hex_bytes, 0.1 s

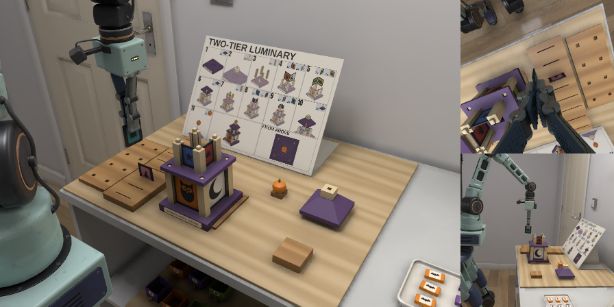R -225 428 830, 0 100 0, -75 0 67, 1. Base. Camera 1447, -1 53 85, 100 3 0

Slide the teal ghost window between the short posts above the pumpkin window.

7D57BF7D57FE806719FFF800800800
